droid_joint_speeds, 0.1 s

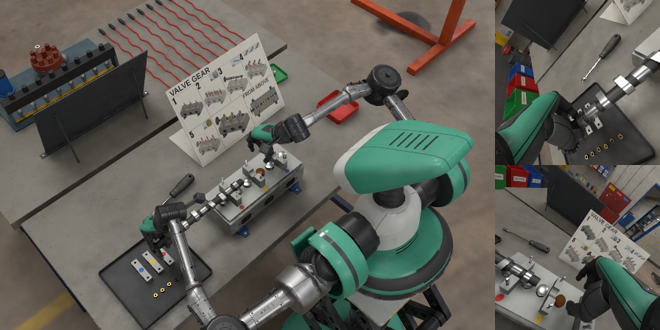R joints 111 20 -84 111 -115 89 -92, 462 69 206, 5 8 -100, 100 6 5, 27, tips 15 18 124, 15 76 125, 7 43 74, -10 40 66, -21 39 60. L joints 128 93 -110 113 77 -79 20, 441 445 133, -21 13 -97, -98 -5 21, 2, tips 15 -34 124, 16 -58 126, 7 -45 63, -10 -43 56, -22 -42 51. Torso joints 226. Base. Camera -256 697 1404, 47 -38 -80, -65 -76 -2

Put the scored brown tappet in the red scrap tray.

[-0.15, 0.09, -0.05, 0.03, 0.00, -0.16, -0.07, 0.72, 0.000, 0.000, 0.000, 0.000, 0.000, 0.000, 0.000, 0.000, 0.000, 0.000, 0.000, 0.000, 0.000, 0.000, 0.000, 0.00, 0.00, 0.00, 0.00, 0.00, 0.00, 0.00, 1.00, 0.000, 0.000, 0.000, 0.000, 0.000, 0.000, 0.000, 0.000, 0.000, 0.000, 0.000, 0.000, 0.000, 0.000, 0.000, 0.000, 0.000, 0.000, 0.00]
